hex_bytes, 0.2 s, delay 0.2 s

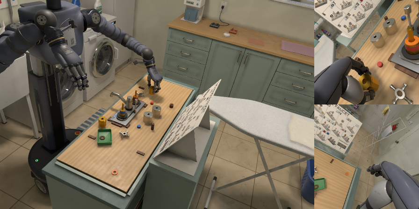R -250 515 827, 0 100 0, 83 0 -55, 96, tips 15 -12 123, 21 106 124, 4 106 125, -13 107 122, -28 104 102. L 76 850 1344, -1 100 0, -65 0 76, 33, tips 14 -22 124, 24 -70 125, 6 -71 125, -10 -43 56, -22 -42 51. Base. Camera 1774, 7 58 81, 99 -12 0

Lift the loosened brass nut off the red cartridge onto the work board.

8008008008008008000008008008008008008008008008008008008008008008007F8800858800800800CE47EB8AB83F8057AE8108057A9823800800800800800800800800800
